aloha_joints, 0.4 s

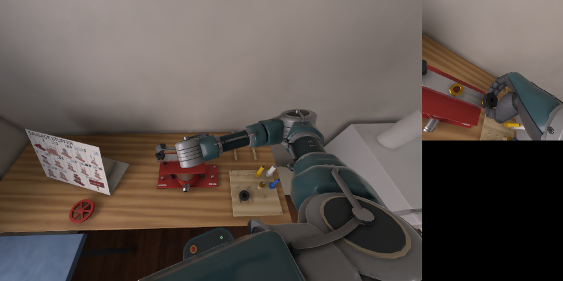R joints 59 38 -89 125 25 -106 109, 435 -84 279, 0 -5 -100, 89 -46 2, 30, tips 13 23 124, 23 68 125, 6 69 125, -10 43 56, -22 42 51. Torso joints 900. Base. Camera 120 -27 839, 53 -18 -83, -33 -94 0
[1.036, 0.657, -1.559, 2.185, 0.436, -1.854, 1.903, 0.32, 0.013, 0.023, 0.124, 0.023, 0.068, 0.125, 0.006, 0.069, 0.125, -0.010, 0.043, 0.056, -0.022, 0.042, 0.051, 0.900, 0.000, 0.000, 0.000]

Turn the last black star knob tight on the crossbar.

[1.031, 0.640, -1.550, 2.174, 0.445, -1.889, 1.922, 0.37, 0.014, 0.020, 0.124, 0.024, 0.071, 0.125, 0.006, 0.071, 0.125, -0.010, 0.042, 0.056, -0.021, 0.041, 0.052, 0.900, 0.000, 0.000, 0.000]
